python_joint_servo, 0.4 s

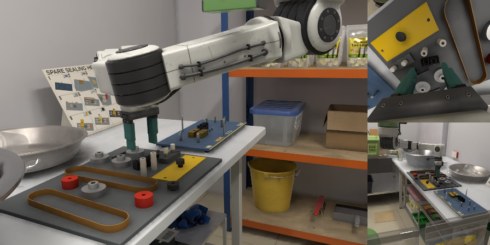R joints -58 79 90 108 -79 -93 -31, 748 23 82, 0 0 -100, 31 95 0, 64. Torso joints 317. Base. Camera 206 779 348, 46 -86 -23, -88 -47 -4
arm.servo_j([-1.018, 1.372, 1.574, 1.879, -1.383, -1.625, -0.541])
arm.gripper.move(0.064)
torso.move(0.317)
base.move(0.000, 0.000, 0.000)

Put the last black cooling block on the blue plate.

arm.servo_j([-1.025, 1.370, 1.576, 1.877, -1.378, -1.624, -0.533])
